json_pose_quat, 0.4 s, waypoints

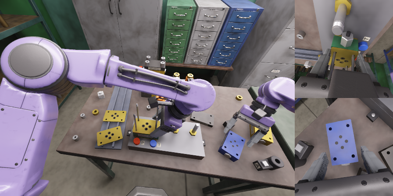R 374 -340 44, -37 28 -88, 60 80 1, 78. L 365 -7 99, 3 47 -88, -100 5 0, 61. Base. Camera 129 6 516, 67 5 -74, 8 -100 0
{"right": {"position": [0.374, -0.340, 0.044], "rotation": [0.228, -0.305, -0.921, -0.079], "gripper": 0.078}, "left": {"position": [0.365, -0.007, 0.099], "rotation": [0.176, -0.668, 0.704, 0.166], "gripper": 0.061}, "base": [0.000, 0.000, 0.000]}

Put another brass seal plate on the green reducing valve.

{"right": {"position": [0.374, -0.340, 0.029], "rotation": [0.227, -0.305, -0.922, -0.079]}, "left": {"position": [0.364, -0.007, 0.099], "rotation": [0.178, -0.668, 0.703, 0.168], "gripper": 0.051}}
